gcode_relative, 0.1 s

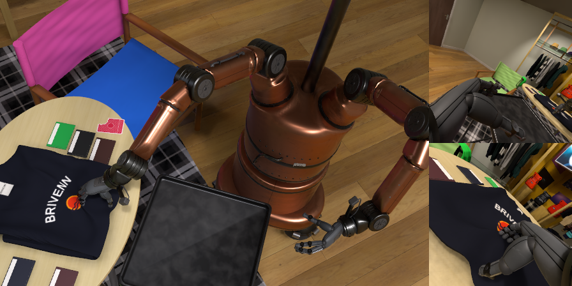R 622 -532 824, 17 -1 -99, 26 -96 5, 70, tips 13 -2 104, 17 81 105, 4 81 105, -11 81 102. L 555 87 927, -2 -98 -18, -100 1 3, 81, tips 13 10 103, 18 -89 104, 3 -89 105, -11 -90 102. Camera 1209 -96 2262, -54 -9 -84, -29 95 8

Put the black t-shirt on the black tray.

T1 G91 G1 X-0.3 Y0.1 Z-2.6 A0.0 B0.0 C0.0 S70.4
